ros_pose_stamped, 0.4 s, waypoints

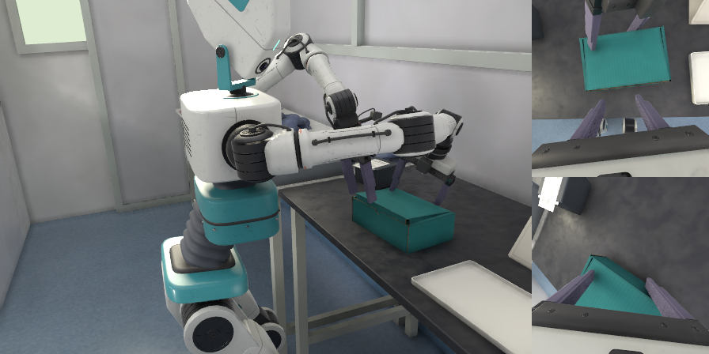R 556 -30 74, -7 39 -92, 50 -78 -37, 120. L 377 -62 130, 25 4 -97, 19 -98 0, 70. Base. Camera -151 -1085 575, 24 92 -32, 96 -27 -5
right_pose: {position: {x: 0.5556, y: -0.0300, z: 0.0744}, orientation: {x: -0.943, y: -0.264, z: -0.017, w: 0.200}}
right_gripper: {position: 0.1201}
left_pose: {position: {x: 0.3769, y: -0.0620, z: 0.1297}, orientation: {x: -0.987, y: -0.095, z: -0.127, w: 0.010}}
left_gripper: {position: 0.0698}
base: {forward: 0.0000, left: 0.0000, turn_left: 0.000}

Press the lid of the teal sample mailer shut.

right_pose: {position: {x: 0.5537, y: -0.0306, z: 0.1055}, orientation: {x: -0.945, y: -0.262, z: -0.014, w: 0.195}}
right_gripper: {position: 0.1200}
left_pose: {position: {x: 0.4193, y: -0.0520, z: 0.1170}, orientation: {x: -0.971, y: -0.093, z: -0.220, w: 0.022}}
